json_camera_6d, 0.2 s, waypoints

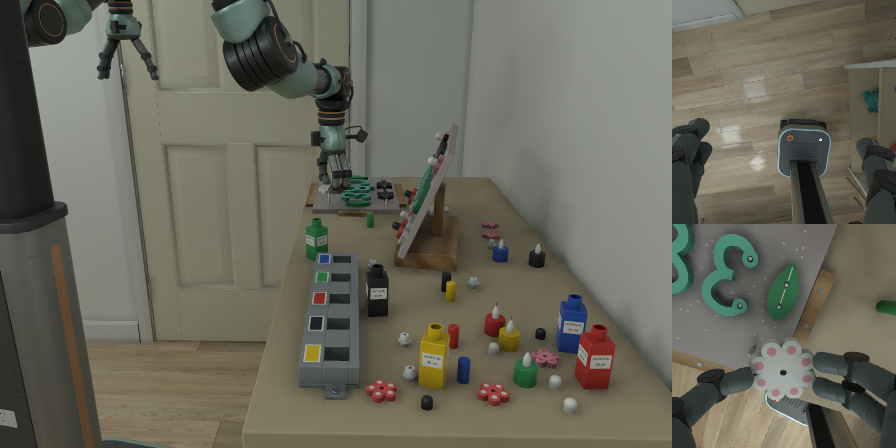R -10 -79 1313, 0 94 33, 36 31 -88, 46, tips 0 -33 130, 12 30 131, -12 30 131. L -542 -392 1520, 0 94 33, 97 8 -23, 126, tips 0 75 145, 12 -74 147, -12 -74 147. Base. Camera 420, 0 -94 -33
{"right": {"position": [-0.010, -0.079, 1.313], "rotation": [0.932, -0.120, 0.343, 0.364, 0.307, -0.880], "gripper": 0.046, "thumb": [0.000, -0.033, 0.130], "index": [0.012, 0.030, 0.131], "middle": [-0.012, 0.030, 0.131]}, "left": {"position": [-0.542, -0.392, 1.520], "rotation": [0.245, -0.321, 0.915, 0.969, 0.079, -0.232], "gripper": 0.126, "thumb": [0.000, 0.075, 0.145], "index": [0.012, -0.074, 0.147], "middle": [-0.012, -0.074, 0.147]}, "base": [0.000, 0.000, 0.000]}

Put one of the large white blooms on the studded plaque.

{"right": {"position": [-0.016, -0.083, 1.342], "rotation": [0.932, -0.123, 0.340, 0.362, 0.307, -0.880], "gripper": 0.031, "thumb": [0.000, -0.028, 0.129], "index": [0.012, 0.027, 0.130], "middle": [-0.012, 0.027, 0.130]}, "left": {"position": [-0.542, -0.392, 1.520], "rotation": [0.245, -0.322, 0.914, 0.969, 0.078, -0.233], "gripper": 0.126, "thumb": [0.000, 0.075, 0.145], "index": [0.012, -0.074, 0.147], "middle": [-0.012, -0.074, 0.147]}, "base": [0.001, -0.001, 0.000]}
